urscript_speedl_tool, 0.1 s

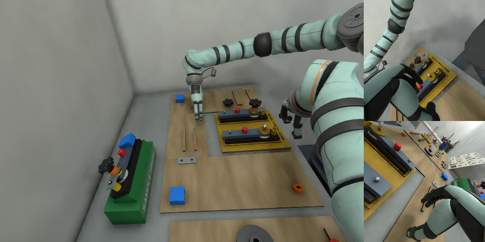R 18 451 636, 0 100 0, -10 0 -100, 54, tips 13 6 105, 20 73 105, 5 73 105. L 237 348 383, 1 100 0, -3 0 -100, 27, tips 13 -11 91, 13 -66 91, 5 -36 62. Base. Camera 501, -7 60 79, 99 11 0

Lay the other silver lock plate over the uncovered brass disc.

speedl(in_tool([-0.134, -0.170, -0.013, 0.02, -0.03, 1.63]), a=5) # right
rq_move(96) # right
set_thumb([0.000, -0.041, 0.001]) # right
set_index([0.000, 0.017, 0.000]) # right
set_middle([0.000, 0.017, 0.004]) # right
speedl(in_tool([-0.239, -0.039, 0.109, -0.01, -0.06, -0.04]), a=5) # left
rq_move(183) # left
set_thumb([-0.005, -0.018, 0.001]) # left
set_index([0.000, 0.000, 0.000]) # left
set_middle([0.000, 0.000, 0.000]) # left
set_base([0.000, 0.000, 0.00])
